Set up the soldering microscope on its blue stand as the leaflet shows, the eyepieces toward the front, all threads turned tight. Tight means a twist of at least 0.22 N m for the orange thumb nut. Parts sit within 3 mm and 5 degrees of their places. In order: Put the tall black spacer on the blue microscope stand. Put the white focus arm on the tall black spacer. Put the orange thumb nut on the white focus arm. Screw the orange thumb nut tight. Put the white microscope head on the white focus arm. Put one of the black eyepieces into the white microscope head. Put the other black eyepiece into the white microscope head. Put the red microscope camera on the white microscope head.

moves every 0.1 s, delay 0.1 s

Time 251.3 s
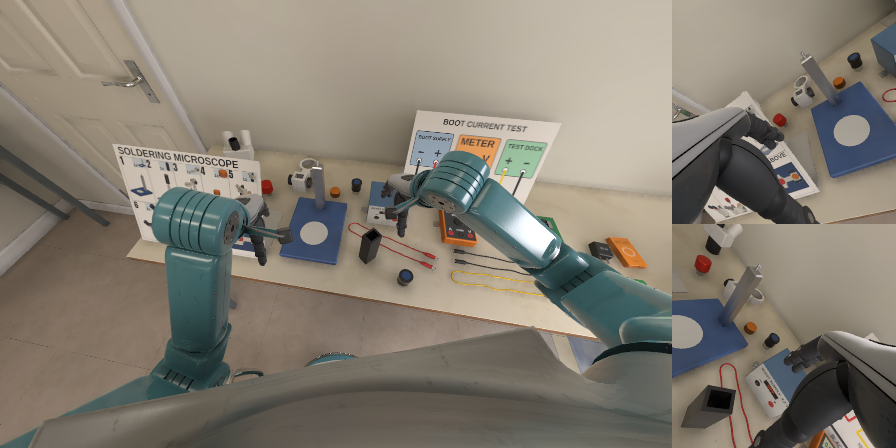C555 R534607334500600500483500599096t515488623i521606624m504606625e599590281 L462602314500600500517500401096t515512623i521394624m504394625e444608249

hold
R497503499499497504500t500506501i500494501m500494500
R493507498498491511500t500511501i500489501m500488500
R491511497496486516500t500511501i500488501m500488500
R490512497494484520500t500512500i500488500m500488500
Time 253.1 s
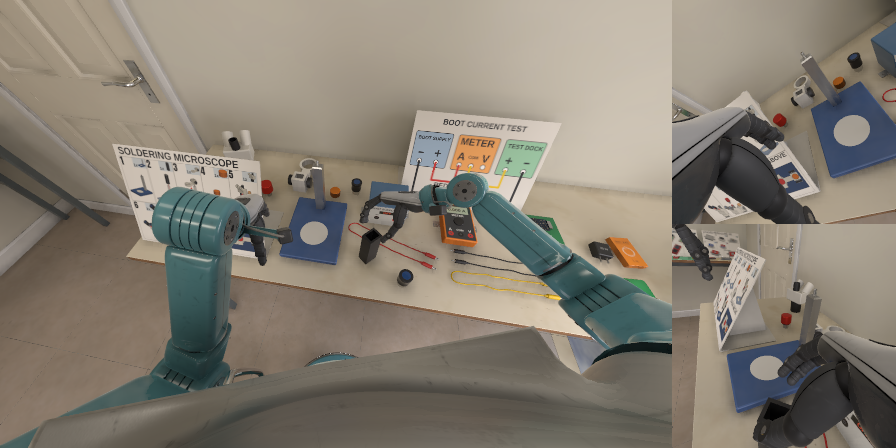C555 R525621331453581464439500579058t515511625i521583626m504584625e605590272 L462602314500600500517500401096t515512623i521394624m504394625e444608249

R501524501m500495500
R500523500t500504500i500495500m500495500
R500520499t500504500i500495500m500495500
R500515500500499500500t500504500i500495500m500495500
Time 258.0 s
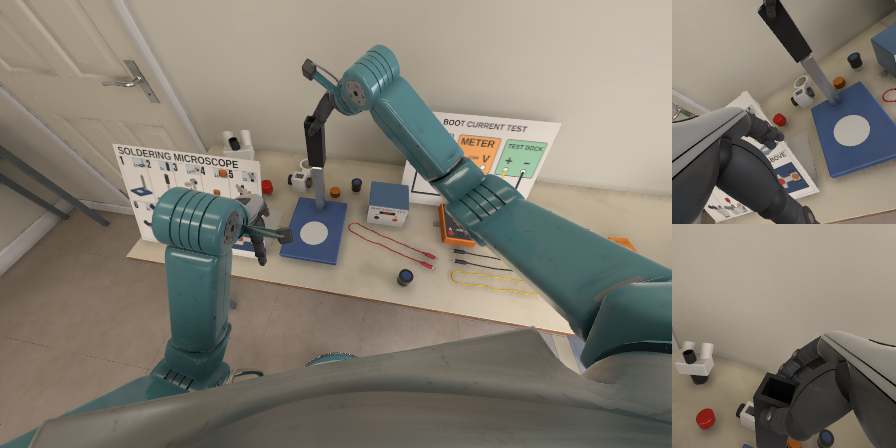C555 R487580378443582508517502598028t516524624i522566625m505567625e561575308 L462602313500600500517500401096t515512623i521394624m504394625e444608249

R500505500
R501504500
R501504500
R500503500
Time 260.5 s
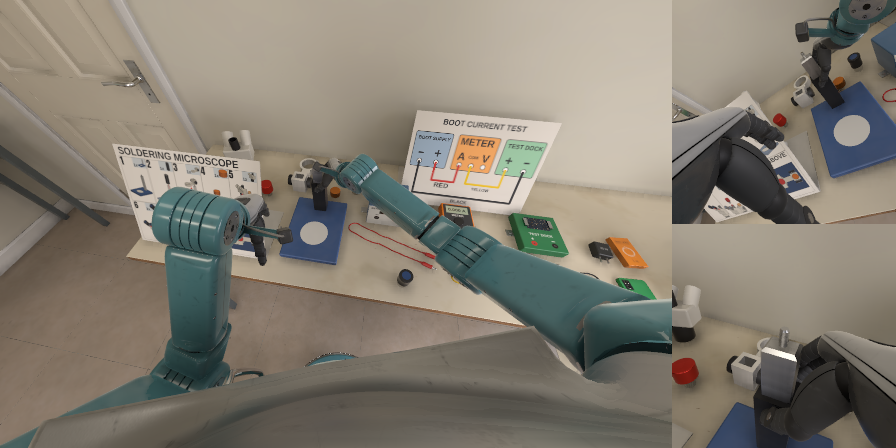C555 R487628377443582509517502599028t515524624i522566625m505567625e560592295 L462602314500600500517500401096t515512623i521394624m504394625e444608249

hold
R501500500t503528491i498481494m500490497
Rt501510498i499493498m500497499
R501499500t500499500i500501500m500501500
R502498500t500499500m500501500
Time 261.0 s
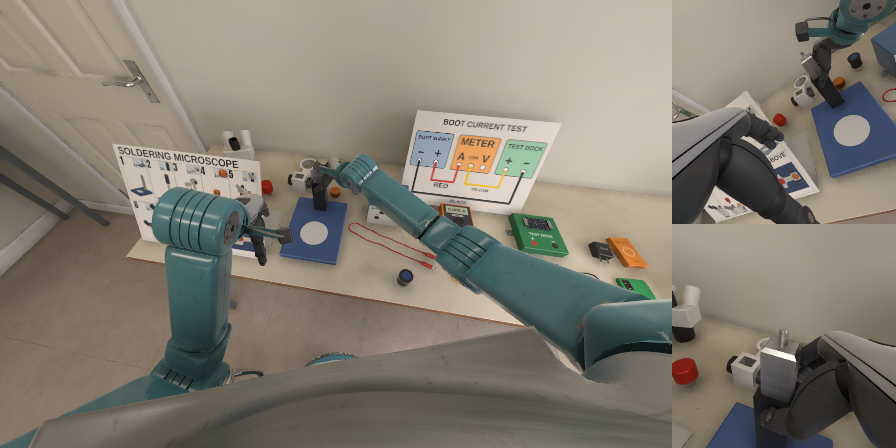C555 R487628378443582509517502598029t515523624i522567626m505568626e560592295 L462602314500600500517500401096t515512623i521394624m504394625e444608249

R503496500t500499500i500502500m500502500
R505493499t500498500i500502500m500502500
R508489498t500495500i500505500m500505500
R512483498t500491500i500510500m500510500
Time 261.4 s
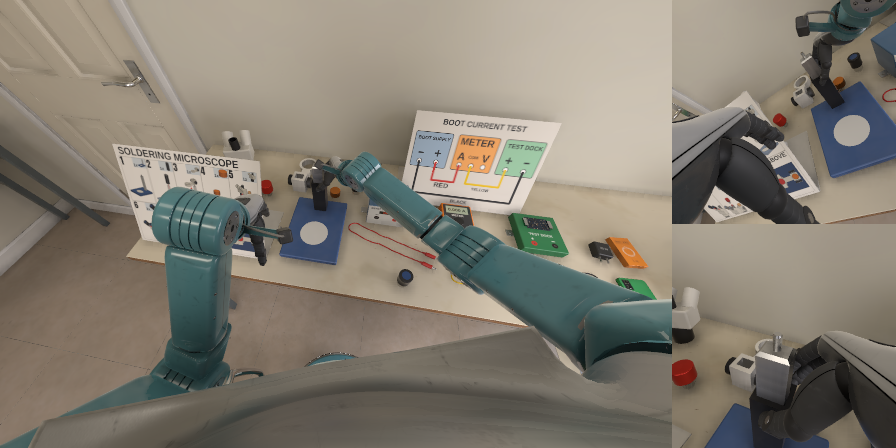C555 R489626377443582509517502598034t515521624i522570626m505571626e561592295 L462602314500600500517500401096t515512623i521394624m504394625e444608249

R519473498499500499500t500488500i499514500m500514500
R525465499499501497500t500488500i499514500m499514500
R527467510498503491500
R525477524497505486500
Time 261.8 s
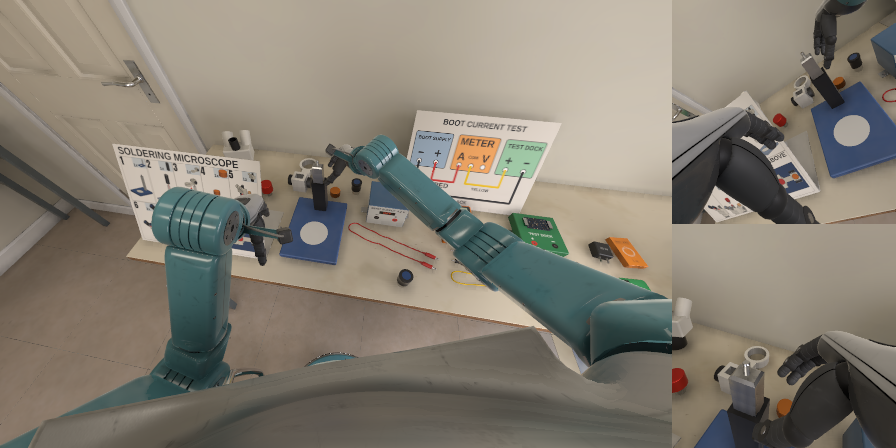C555 R497615377446583509519502598062t515508625i521585626m504586626e568590296 L462602314500600500517500401096t515512623i521394624m504394625e443608249

R520490536496506483500
R516499539496506483500
R512502535497504488500
R509502527499503493500
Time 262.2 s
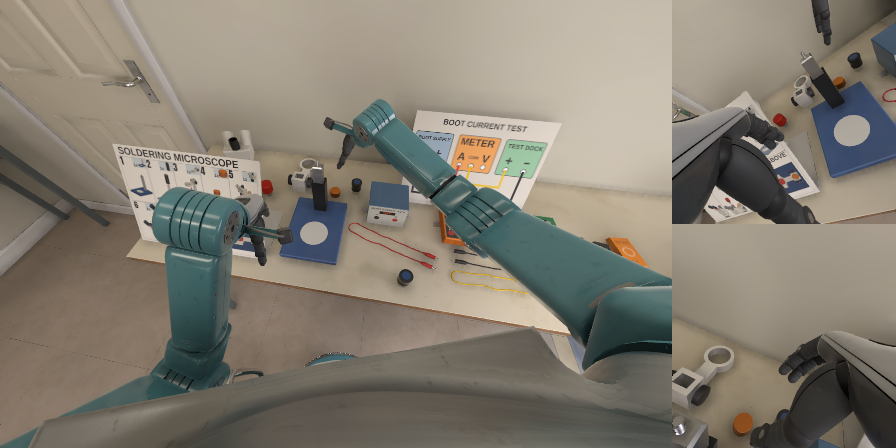C555 R506611391466594507527502596067t515505624i521588626m504588626e562579305 L462602313500600500517500401096t515512623i521394624m504394625e444608249

R505501515
hold
hold
hold
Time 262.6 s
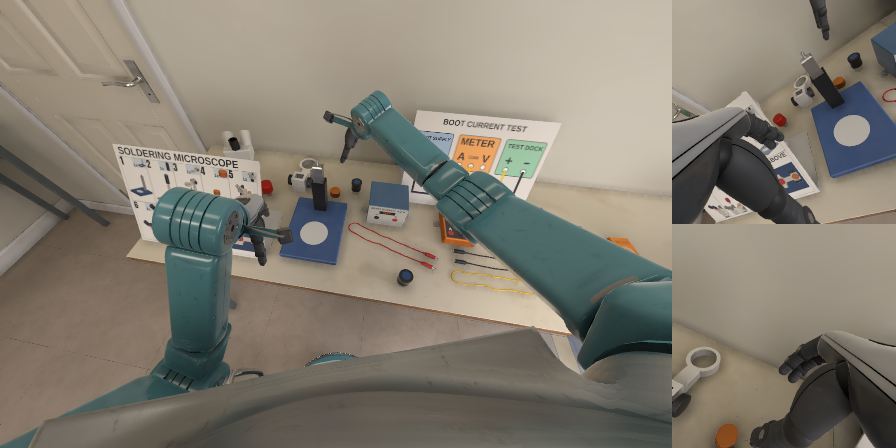C555 R508612397470595507528501596067t515505624i521588626m504588626e557573309 L462602314500600500517500401096t515512623i521394624m504394625e444608249

R500501500500500499500
hold
hold
B504501503
B514505510
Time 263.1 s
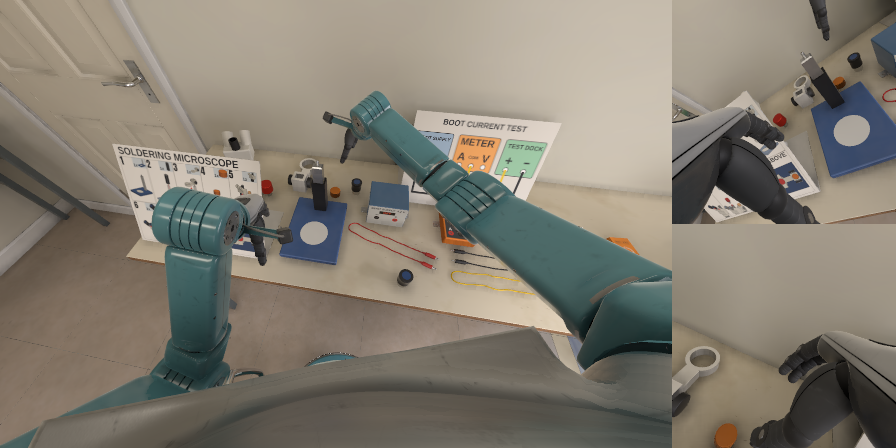C555 R508612397471595507528501596067t515505624i521588626m504588626e557573309 L462602314500600500517500401096t515512623i521394624m504394625e444608249

B528510520
B541514530
B550517536
B553519538
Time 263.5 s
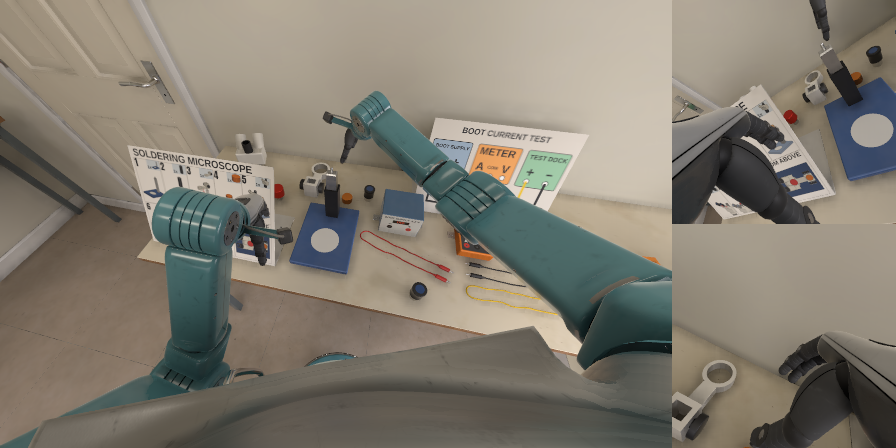C555 R508612397471595508528501596067t515505624i521588626m504588626e557573309 L462601314500600500517500401096t515512623i521394624m504394625e443608249

B551518537
B544516533
B533512525
B519507514
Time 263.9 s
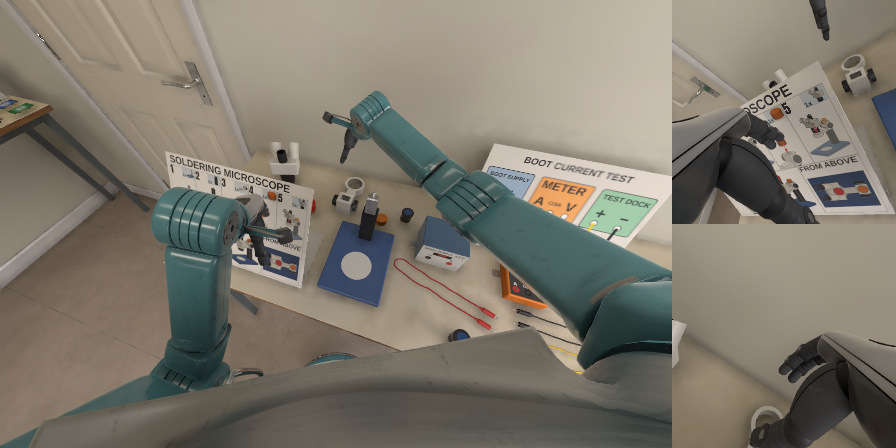C555 R508612396471595507529501596067t515505624i521588626m504588626e557573308 L462602313500600500517500401096t515512623i521394624m504394625e444608248

hold
hold
hold
hold
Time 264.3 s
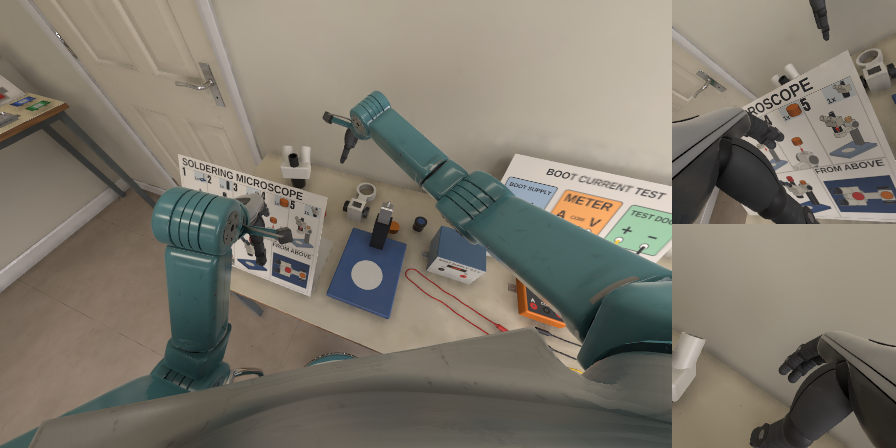C555 R508612397471595507529501596067t515505624i521588626m504588626e557573309 L462602314500600500517500401096t515512623i521394624m504394625e443608249

hold
hold
hold
R503506490499501498500
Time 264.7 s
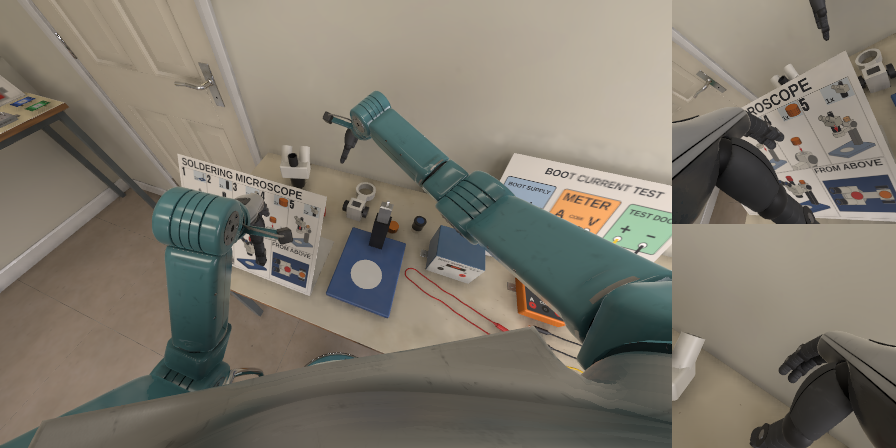C555 R508612397471595508529501596067t515505624i521588626m504588626e557573309 L462602313500600500517500401096t515512623i521394624m504394625e444608249

R506514479498502495500
R510521469498503491500
R511524464497504489500
R511527462496505488500
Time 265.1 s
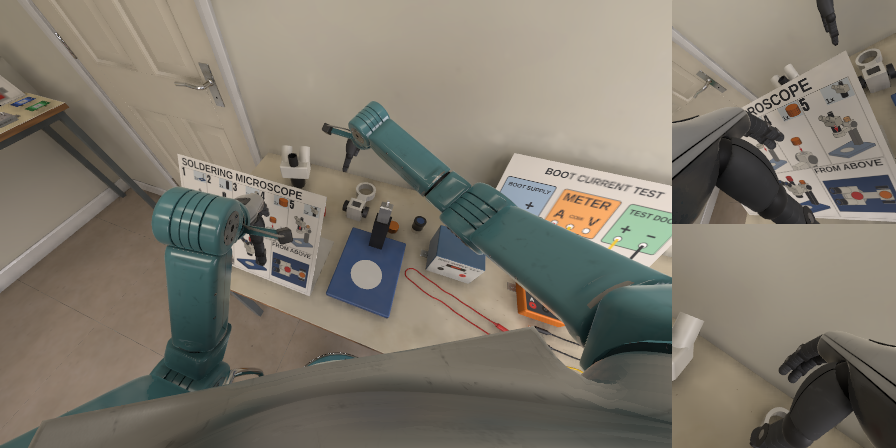C555 R511617389478597507531501595067t515505624i521588626m504588626e561579306 L462602314500600500517500401096t515512623i521394624m504394625e444608249

R511530464495505487500
R508532472495504489500
R505532482496503491500
R502527491
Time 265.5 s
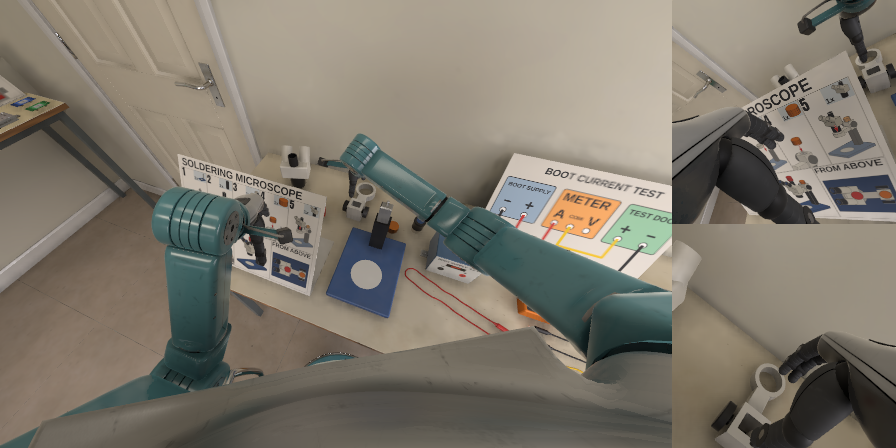C555 R516629375494600502537500593067t515505624i521588626m504588626e563586300 L462602314500600500517500401096t515512623i521394624m504394625e444608249

R500519497499501497500
R500510500
hold
R500501500
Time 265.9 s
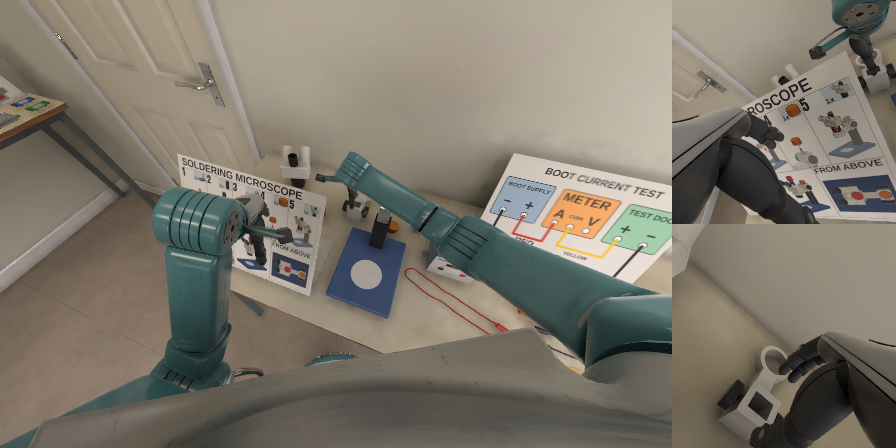C555 R517637373500600500539500592067t515505624i521588626m504588626e560588299 L462602314500600500517500401096t515512623i521394624m504394625e444608249

hold
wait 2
Re503496503
Re508490509
R500499501e511484513
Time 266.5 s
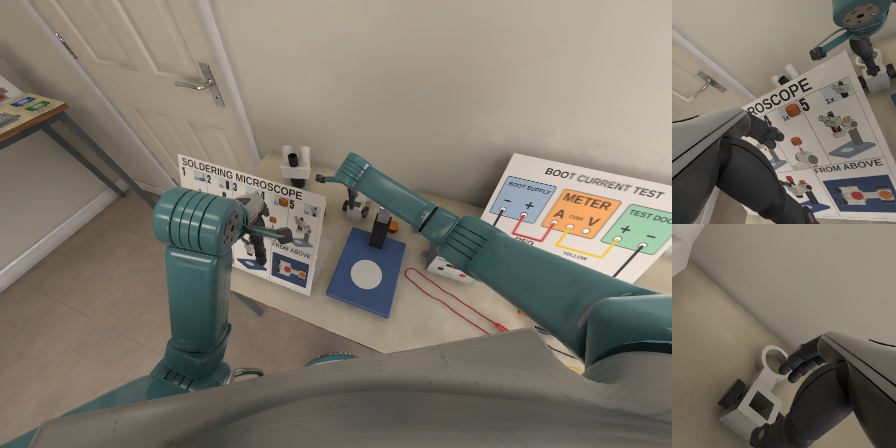C555 R516638372500600500539500592067t515505624i521588626m504588626e561588299 L462602314500600500517500401096t515512623i521394624m504394625e444608249

Re511480515
Re509478515
Re508478514
Re506477513
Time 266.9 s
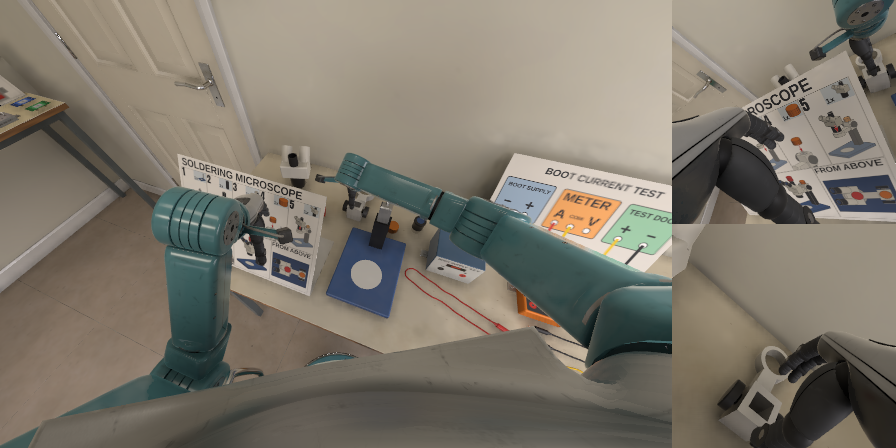C555 R516637373500600500539500592067t515505624i521588626m504588626e565580305 L462601313500600500517500401096t515512623i521394624m504394625e444608249

Re504477513
Re502476512
Re500476512
Re498475511
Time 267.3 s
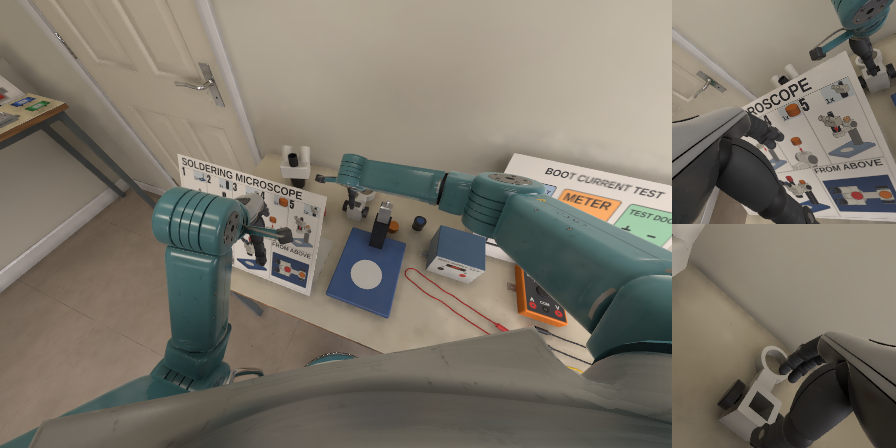C555 R516637373500600500539500592067t515505624i521588626m504588626e566571310 L462602313500600500517500401096t515512623i521394624m504394625e444608249

Re496475510
Re495478508
hold
hold
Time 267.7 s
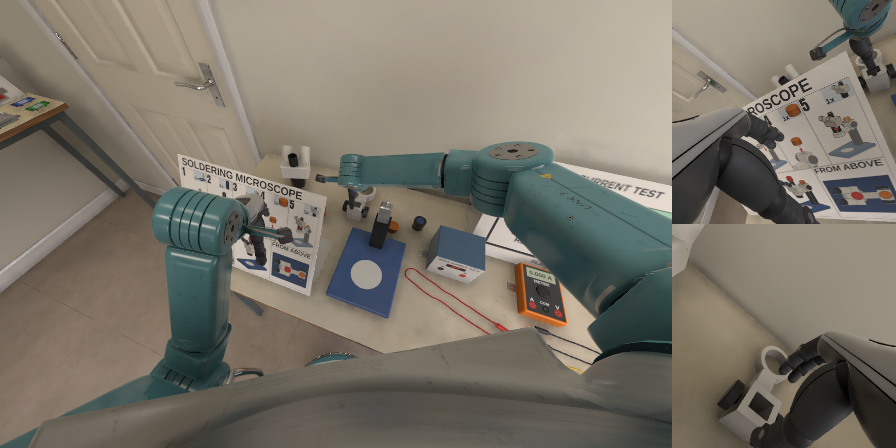C555 R517637373500600501539500592067t515505624i521588626m504588626e565561314 L462602314500600500517500401096t515512623i521394624m504394625e444608249

R500502500t500501500i500501500m500499500
R500509499t500505500i500497500m500495500
R500517499
R500522500t500505500m500495500
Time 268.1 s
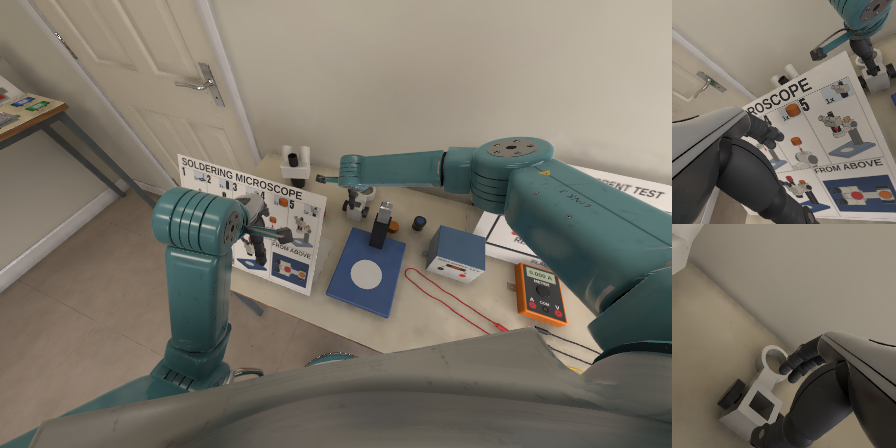C555 R517639373500600500539500592066t515507624i521588626m504587626e564561314 L462602314500600500517500401096t515512623i521394624m504394625e444608249

R500522500t500504500i500497500m500494500
R500519500t500504500i500497500
R500514500500499500500t500504500i500496500m500494500
R500508500t500504500i500496500m500494500
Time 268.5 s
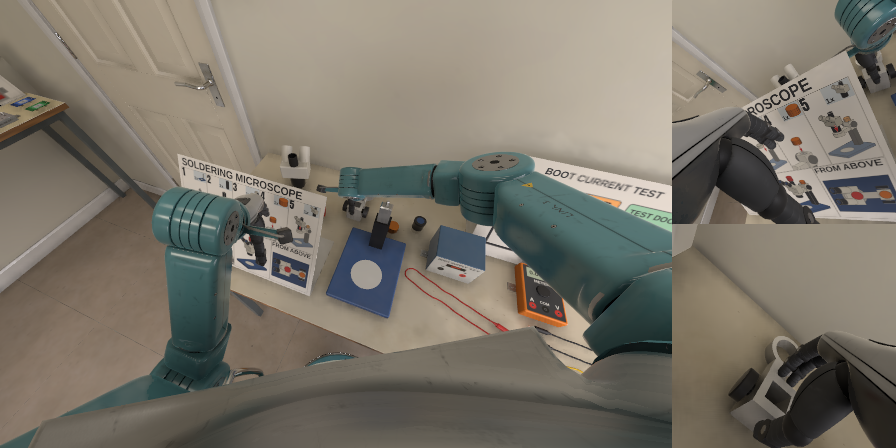C555 R517646372500600500539500592056t515512624i521584626m504581626e561566312 L462602313500600500517500401096t515512623i521394624m504394625e444608249

R500503500500500500500t500504500i500496500m500494500
Rt500504500i500495500m500494500
Rt500504500i500495500m500499499
Rt500504500i500494500m500500499
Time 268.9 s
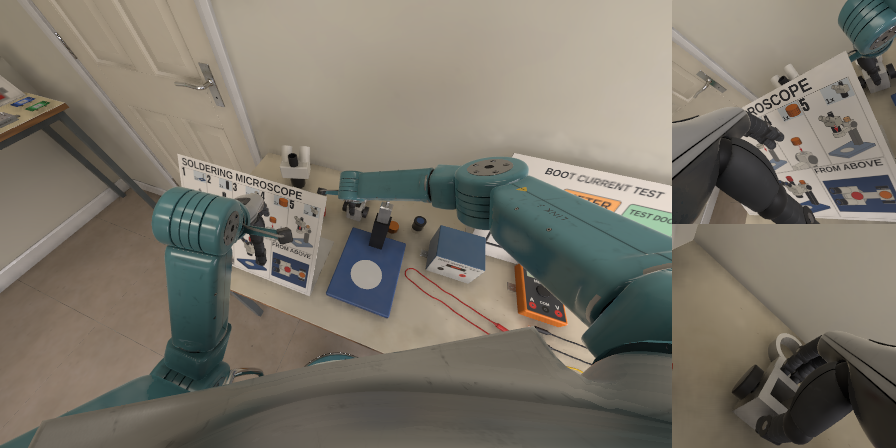C555 R517649373500600500539500592045t515517624i521578626m504575626e560567312 L462602314500600500517500401096t515512623i521394624m504394625e444608249

Rt500499500i500494500
Rt500501500i500498500m500499500
Rt501514498i500490498m500494499
Rt502529492i499482495m500489497
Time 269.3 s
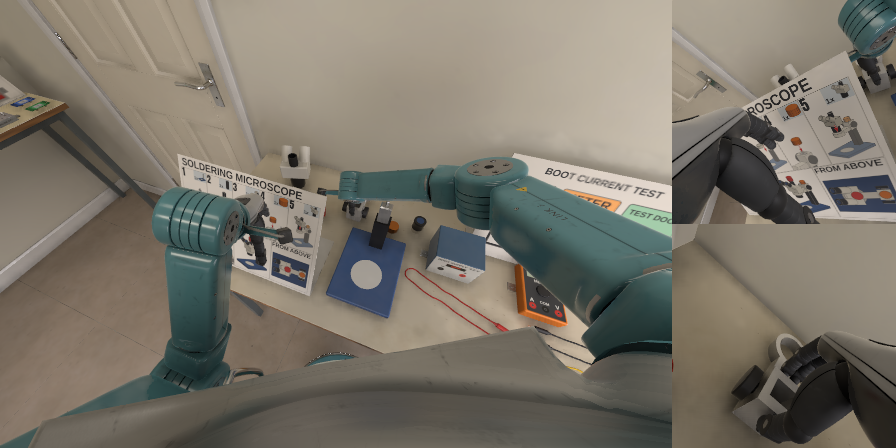C555 R517649373500600500539500592042t515518625i521574626m504575626e560567312 L462602313500600500517500401096t515512623i521394624m504394625e444608249

Rt503538487i499475492m501486496
hold
Rt504537487i500474492m501485496
hold
R500493500500498500500
R499482500500495500500e511486505
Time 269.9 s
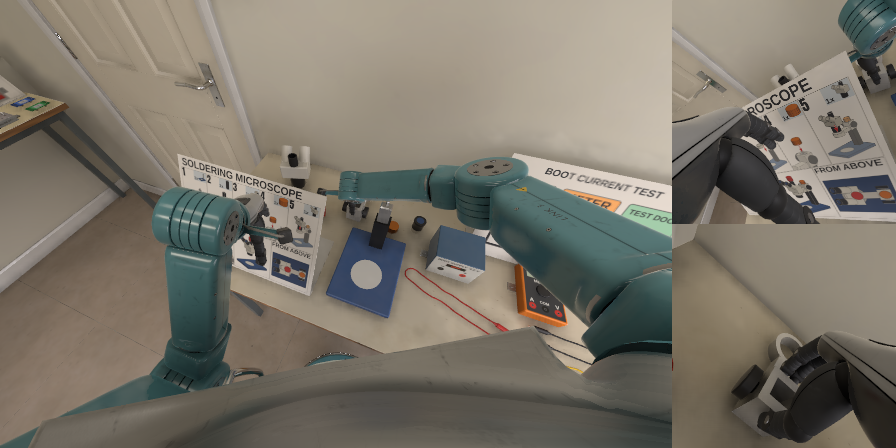C555 R517649372500600500539500592038t516520625i522573626m505573626e560567312 L462602314500600500517500401096t515512623i521394624m504394625e444608249

R500469500500488500500e523477507
R502462498500478500500e534472506
R503458495500471500500e541470503
R504458494500468500500e541469500
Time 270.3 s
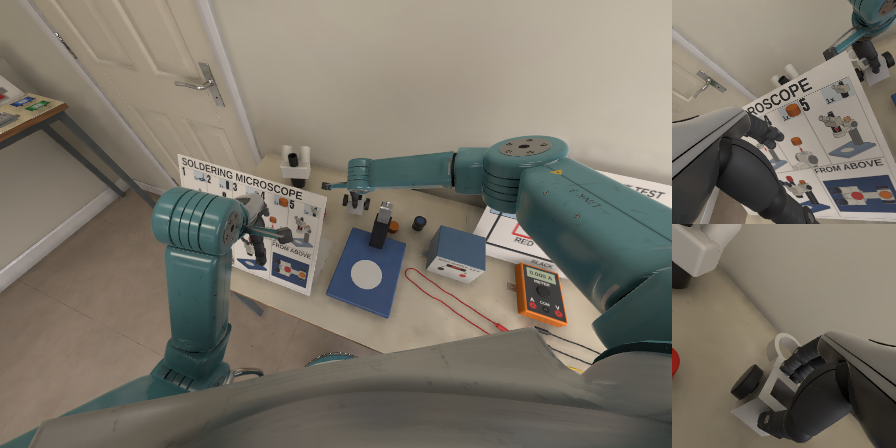C555 R517637371500600499517501599038t516521625i522573626m505573626e569560314 L462602313500600500517500401096t515512623i521394624m504394625e444608249

R504460493500467500500e538470497
R504462493500467500500e533471495
R503462493500467500500e529472493
R503463493500466501500e525472493
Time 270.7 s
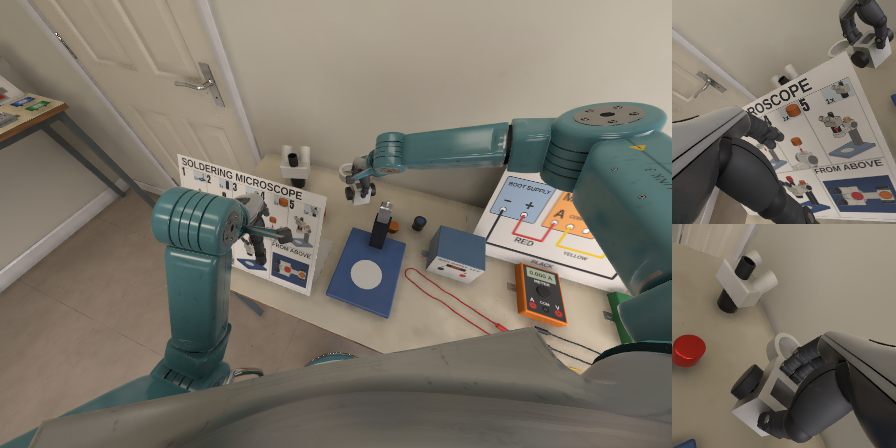C555 R518622368501600499471501596038t516520625i523573626m505573626e584548313 L462602313500600500517500401096t515512623i521394624m504394625e444608249

R503467494500470501500e520476493
R503474496501476501500e513482495
R502480497500481500500
R501482497500483500500
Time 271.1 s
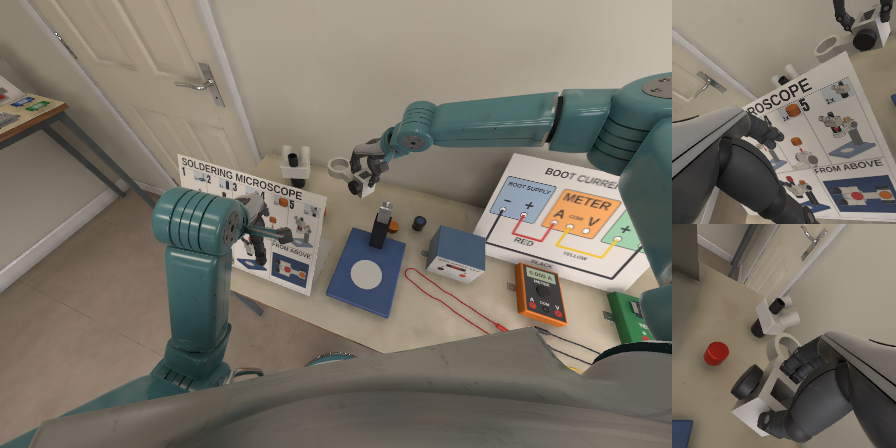C555 R520610366501600500436501577038t516520625i523573626m505573626e592538311 L462602314500600500517500401096t515512623i521394624m504394625e444608248

R501482497500484500500
R502482497500484501500
R502482497500484501500
R502483496500483501500
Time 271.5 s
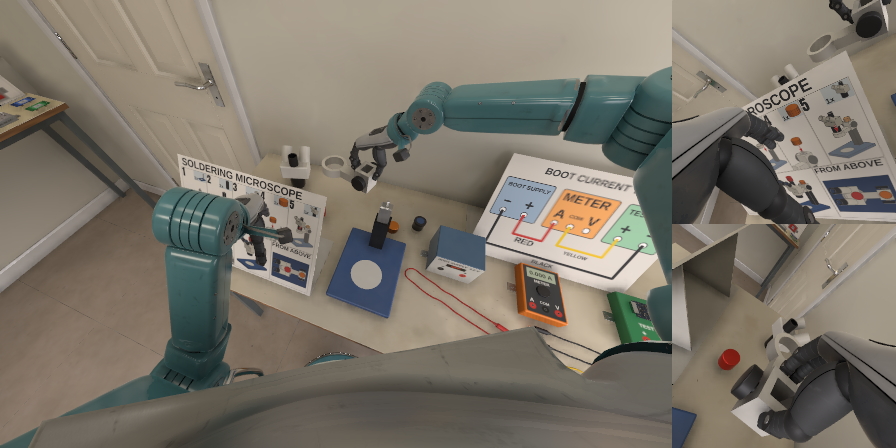C555 R520603365501600499420501560038t516520625i523573626m505573626e595536310 L462602313500600500517500401096t515512623i521394624m504394625e444608248

R502480495501479500500
R503474494501473500500
R503469493500469500500
R504468491500467500500e493497504
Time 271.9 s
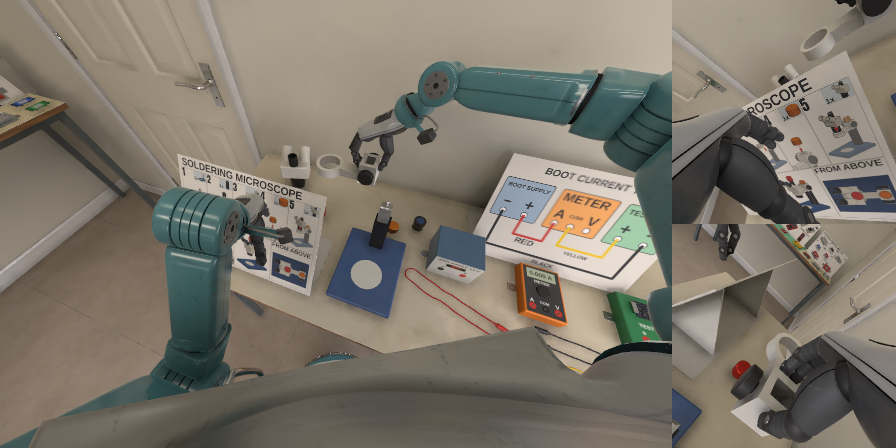C555 R521594363501600500405501531038t516521625i523573626m505573626e596536309 L462602313500600500517500401096t515512623i521394624m504394625e444608248

R504467490500467500500e489494506
R505467489500466500500e486491506
R506468487500466500500e484491507
R507469485500467500500e485490506
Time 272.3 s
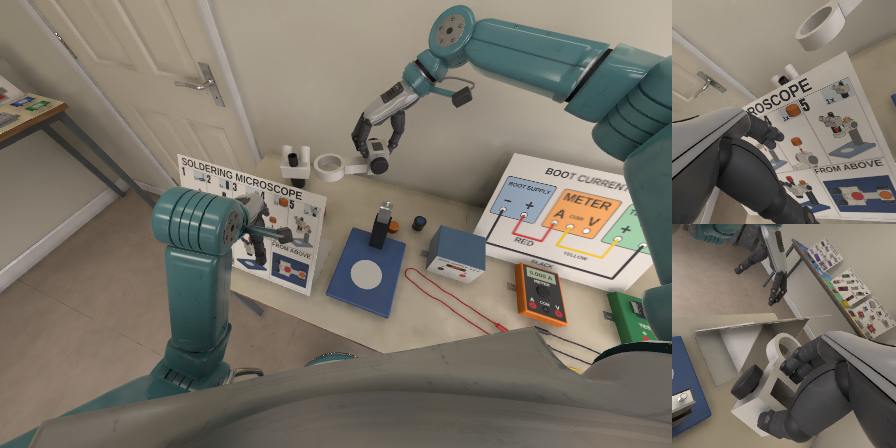C555 R523581358501600501401501483038t516521625i523573626m505573626e592535311 L462602314500600500517500401096t515512623i521394624m504394625e444608249

R509476481499467500500e487493505
R511486476499467500500e493496503
R513501472499466499500e498500500
R514516472500466499500t505537486m500485494
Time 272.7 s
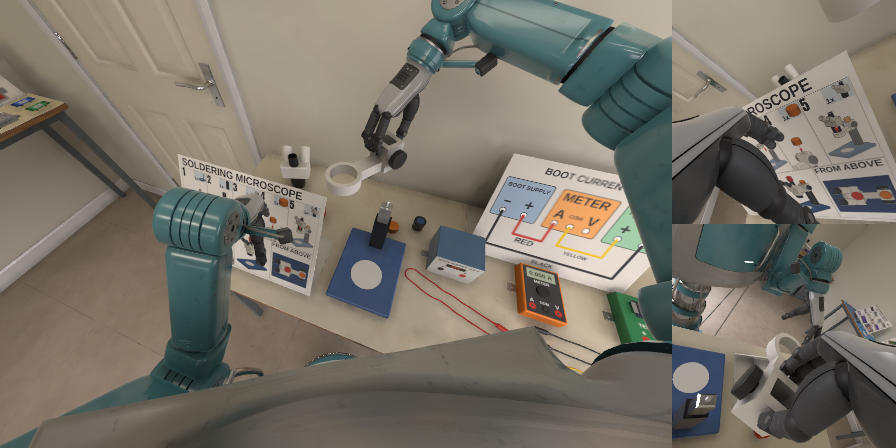C555 R527573350499600501420500440038t516521625i523573626m505573626e588531312 L462602313500600500517500401096t515512623i521394624m504394625e444608248

R512526477500467499500
R509534482499469499500
R505532488499475499500
R503526494499484500500
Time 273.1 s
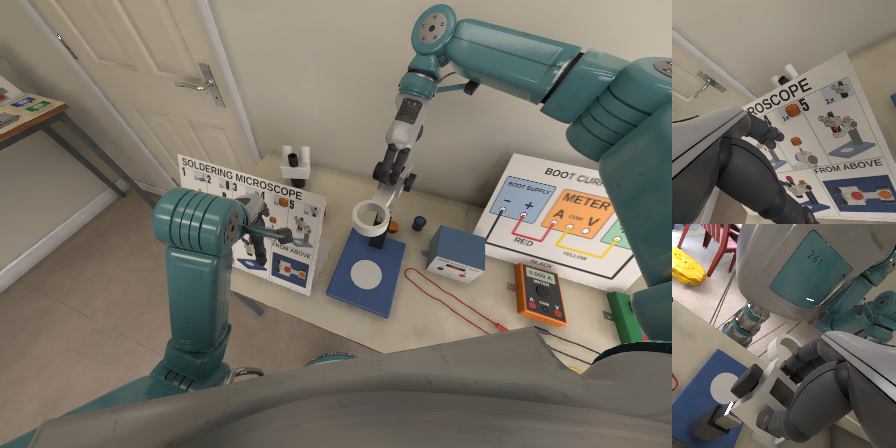C555 R532585341500600501455501411037t517520624i523573626m505573625e587536313 L462602314500600500517500401096t515512623i521394624m504394625e443608248

R501516498500492500500
R500507499500497500500
hold
hold
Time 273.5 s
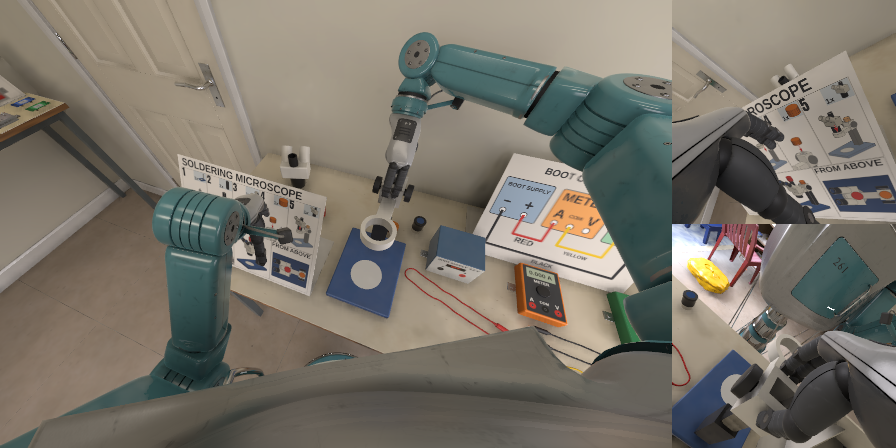C555 R532591340500600501465501406037t518520624i523573626m505573625e585540314 L462602314500600500517500401096t515512623i521394624m504394625e443608248

R500498500499500500500
hold
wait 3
Rt502537487
R500499499
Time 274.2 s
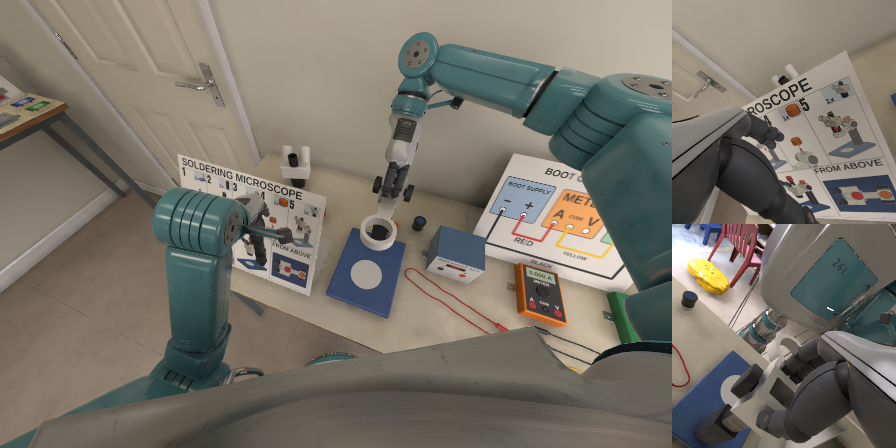C555 R532591340500600500465500406037t518520624i523573626m505573625e584540314 L462602314500600500517500401096t515512623i521394624m504394625e443608248

hold
hold
hold
R500502500499499501500
R499506501499499502500e498501501
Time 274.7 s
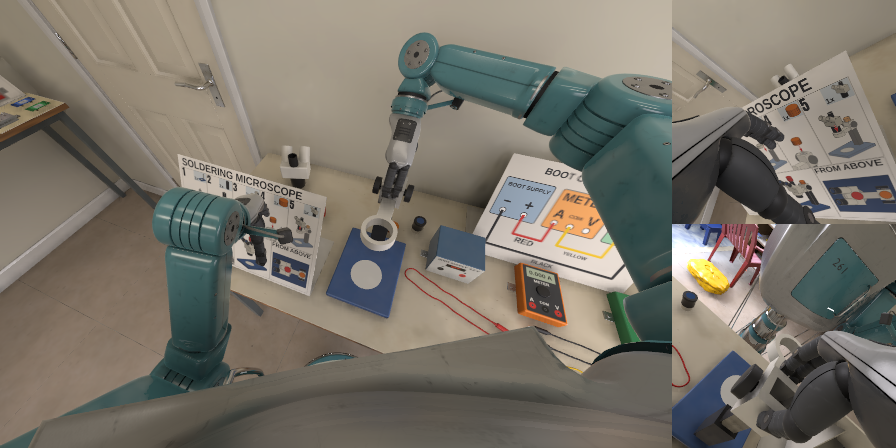C555 R532591340500600500465500406037t517520624i523573626m505573625e585540314 L462602314500600500517500401096t515512623i521394624m504394625e443608248

R499509501e498502501
R499509500e499503500
R500509499e500504500
R500508500
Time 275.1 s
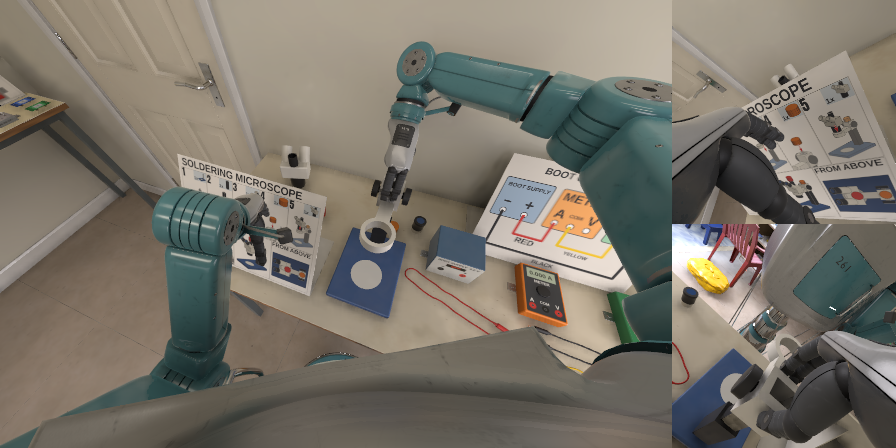C555 R532595340499600500466499406037t517520624i523573626m505573625e584541314 L462602313500600500517500401096t515512623i521394624m504394625e444608248

R500506500
R500504500
R500503500
R500502500
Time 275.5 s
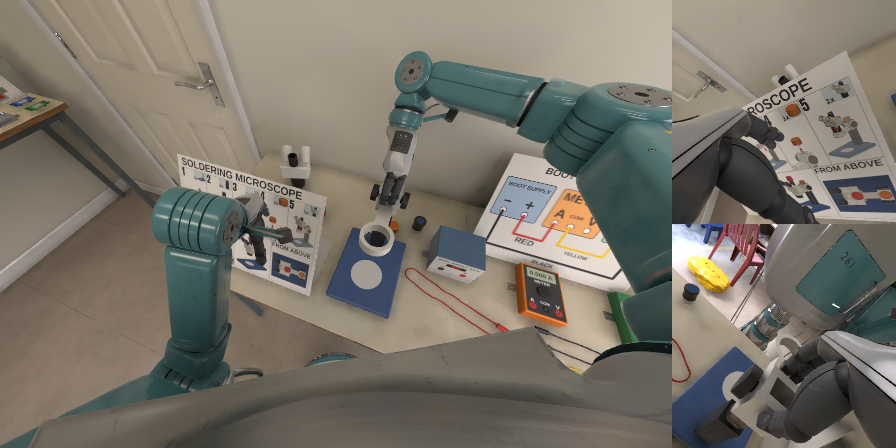C555 R532598340498600500466499406037t517520624i523573626m505573625e584542314 L462601313500600500517500401096t515512623i521394624m504394625e444608249

R500501500
hold
hold
hold
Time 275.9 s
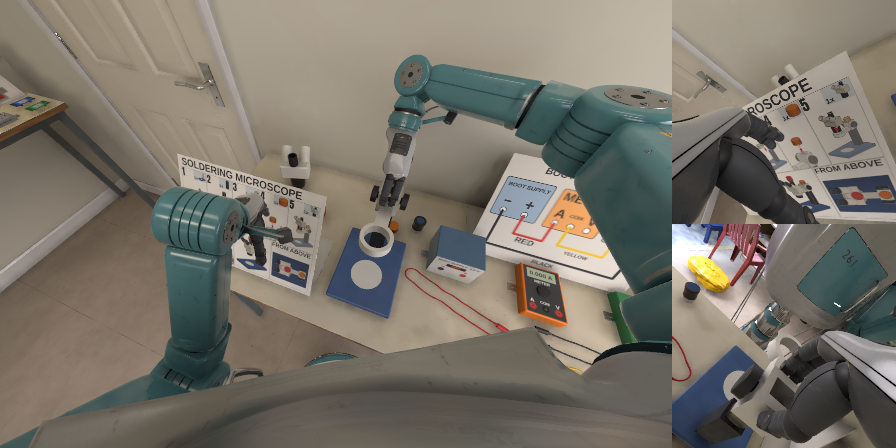C555 R532599340498600500466499406037t517520624i523573626m505573625e584543314 L462601313500600500517500401096t515512623i521394624m504394625e444608249

R500504499m500486496
R500513499
R500522500499499500500
R500526500
R500524500500499500500
